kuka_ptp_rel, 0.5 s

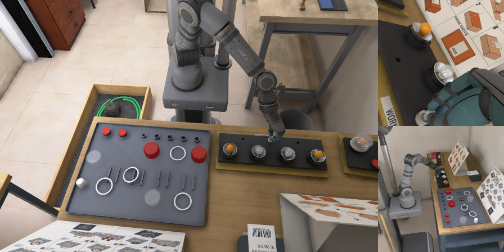R joints -17 14 37 114 -52 29 65, 373 342 945, 0 0 -100, 89 46 1, 1, tips 13 32 104, 20 45 105, 5 47 105. Torso joints 514. Base. Camera 871 110 1735, -55 -8 -83, -10 99 -3

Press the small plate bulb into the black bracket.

PTP_REL {A1 -1.11, A2 1.18, A3 -1.24, A4 0.30, A5 -2.60, A6 -0.78, A7 2.43}
GRIP(0.0)
